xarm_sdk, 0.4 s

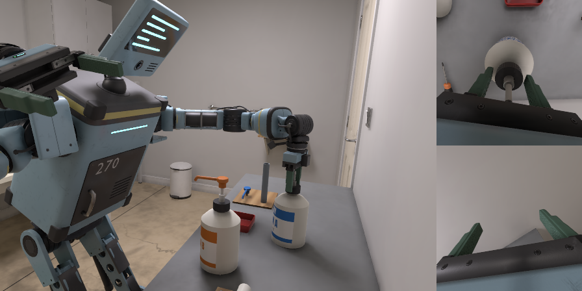R 438 -448 1315, 99 0 -12, -5 -92 -39, 110. L 624 260 988, 0 0 -100, 20 98 0, 60. Base. Camera 753 -753 1329, -37 91 -21, 92 38 4
right.set_servo_cartesian([438.0, -448.5, 1314.9, -107.6, -65.8, -74.1])
right.set_gripper_position(850)
left.set_servo_cartesian([623.6, 259.8, 987.8, -179.8, 0.1, 168.2])
left.set_gripper_position(467)
base.move(0.0, 0.0, 0.0)

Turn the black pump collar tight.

right.set_servo_cartesian([438.1, -448.5, 1314.7, -107.6, -65.8, -74.1])
left.set_servo_cartesian([623.8, 259.9, 983.6, -179.9, -0.4, 197.2])
base.move(0.0, 0.1, 0.0)
